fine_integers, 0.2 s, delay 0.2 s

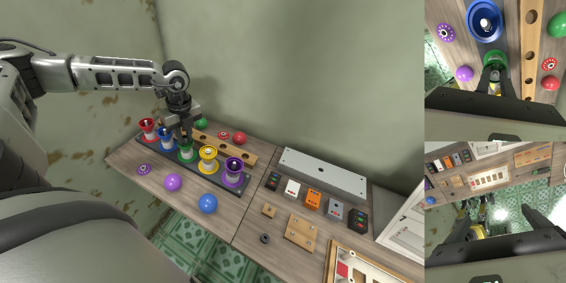R 265 -305 1211, 0 0 -100, 0 -100 0, 110. L 390 335 921, 0 0 -100, 92 -38 0, 21. Base. Head 33 46. Camera 108 44 1315, 58 38 -72, 55 -84 0
26485,-30529,121129,-31414,9,-13,11000,39039,33490,92059,-26113,-17430,28,2135,0,0,0,5778,7984

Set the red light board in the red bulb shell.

26481,-30525,121128,-31416,9,-13,11000,39094,33475,93355,-26263,-17199,33,2099,-5,1,1,5768,7982
